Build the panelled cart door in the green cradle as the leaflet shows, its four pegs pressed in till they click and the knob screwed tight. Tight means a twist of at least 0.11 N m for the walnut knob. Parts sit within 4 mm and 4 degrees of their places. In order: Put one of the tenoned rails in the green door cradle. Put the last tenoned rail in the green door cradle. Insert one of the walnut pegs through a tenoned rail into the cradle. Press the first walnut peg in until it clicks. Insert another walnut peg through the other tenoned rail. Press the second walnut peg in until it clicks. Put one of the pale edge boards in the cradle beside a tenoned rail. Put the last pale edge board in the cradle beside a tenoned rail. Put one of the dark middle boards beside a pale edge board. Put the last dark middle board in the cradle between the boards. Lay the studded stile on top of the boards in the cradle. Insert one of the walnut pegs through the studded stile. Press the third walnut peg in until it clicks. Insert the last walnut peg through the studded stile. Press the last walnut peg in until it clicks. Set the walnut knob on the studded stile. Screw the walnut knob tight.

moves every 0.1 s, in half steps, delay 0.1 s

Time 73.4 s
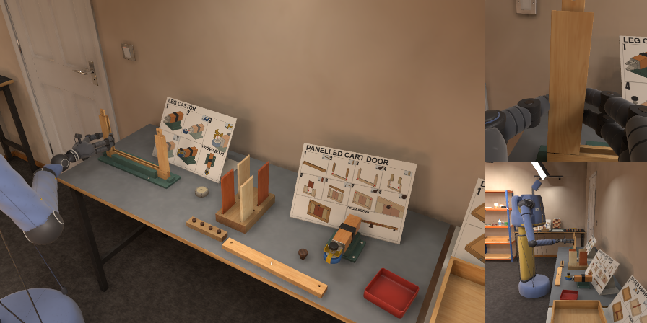C533 R334743680552500586586500448038t500469676i515530678m485530677e331730508

Rt500499500i500501500m500501500
R498496501t500498500i500502500m500502500
R498496499t500497500i500503500m500503500
R494496495t500497500i500503500m500503500
R485498484t500491500i500509500m500509500
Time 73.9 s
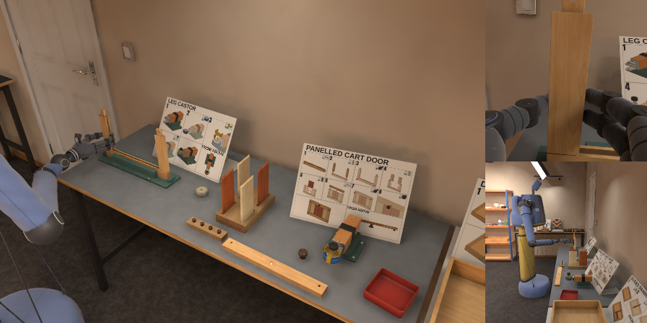C533 R334743680552500586586500448045t500465676i515533678m485533678e331730508

R477500471
R473502464e493502471
R475502466e496500474
R484500480
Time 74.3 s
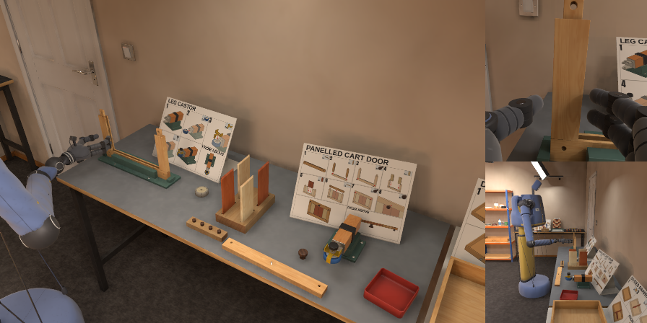C533 R330743674551500586586500449060t500458676i515540678m485540678e329731503

Ri500501500
hold
R498500501
hold
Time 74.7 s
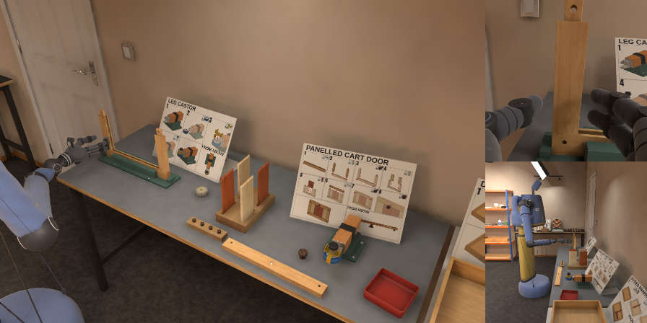C533 R328743672552500586586500448061t500457676i515541678m485541678e329731502

hold
R498498499
R497498497
hold
R498498501
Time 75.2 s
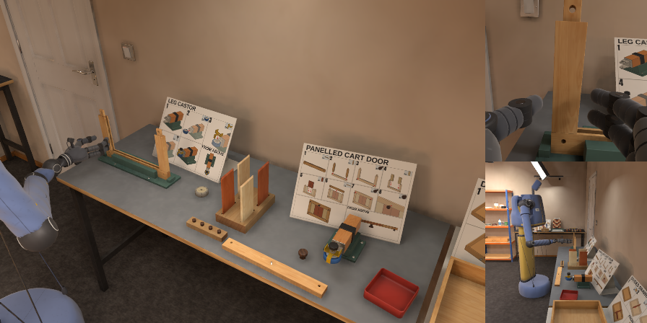C533 R328744671552500586586500448061t500457676i515541678m485541678e329731501

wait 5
Rt500497501i500503501m500503501
Rt500485505i500515504m500515504
Rt500471505i500526504m500532504
Rt500462501i500540500m500537501
Rt500467497i500536497m500534497
